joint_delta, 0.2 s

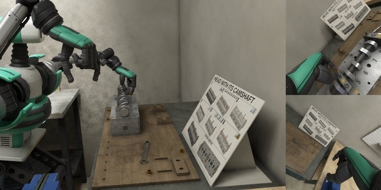R joints 112 87 -46 120 -81 108 -146, 347 -346 1216, 0 0 -100, 100 1 0, 30, tips 15 16 125, 15 78 126, 6 44 74, -10 40 66, -22 39 59. L joints 140 87 -119 127 82 -63 25, 462 280 1009, 4 0 -100, -95 30 -4, 1, tips 16 -35 124, 16 -58 125, 6 -44 66, -10 -41 58, -21 -40 53. Torso joints 217. Base. Camera 466 -1036 1341, 5 97 -26, 100 -6 -5

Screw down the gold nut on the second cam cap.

R500500500500499500500501t500500500m500500500r500500500l500500500 L469489515403734532108499t500488496i502511496m500500498r499499498l500500499
